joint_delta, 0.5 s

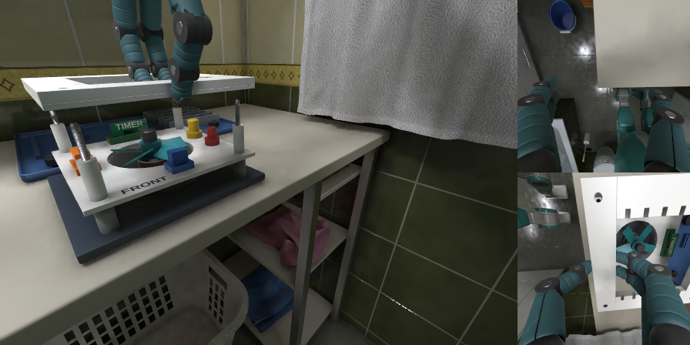R joints 110 70 -61 132 99 -96 84, 392 -145 876, 6 -1 -100, 100 8 6, 27, tips 0 -22 144, 12 22 146, -12 22 147. L joints 76 82 -18 131 -76 111 -21, 383 269 904, 0 0 -100, 0 -100 0, 126, tips 0 75 145, 12 -74 147, -12 -74 147. Torso joints 344. Base. Head -40 26. Camera 160 -59 896, 69 -58 -44, -64 -77 0

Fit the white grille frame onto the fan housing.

R470499485521450520511485t500525489i500477490m500477491 B500500500
